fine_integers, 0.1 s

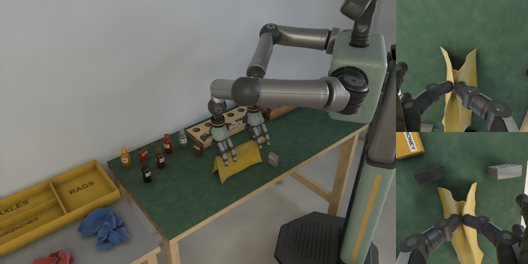R 422 63 124, -3 3 -100, -79 61 5, 0, tips 0 -10 143, 23 78 145, 0 7 144, -23 77 145. L 538 216 125, -2 3 -100, 82 -56 -4, 0, tips 0 -1 143, 23 -78 145, 0 -19 146, -23 -78 145. Base. Camera 139 1371 1083, 32 -76 -57, -93 -36 -6
42222,6302,12355,13831,-28026,-728,0,0,-1022,14310,2303,7785,14486,0,705,14382,-2303,7739,14519,53830,21582,12469,-27455,-14482,82,0,0,-134,14335,2303,-7804,14489,0,-1878,14568,-2303,-7788,14462,0,0,0

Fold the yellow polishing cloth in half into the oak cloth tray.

42243,6267,14198,13823,-28019,-700,0,0,-592,14132,2303,7807,14525,0,111,14150,-2303,7748,14512,53859,21556,14276,-27445,-14482,103,0,0,-657,14120,2303,-7778,14500,0,-888,14256,-2303,-7752,14478,-2,1,4
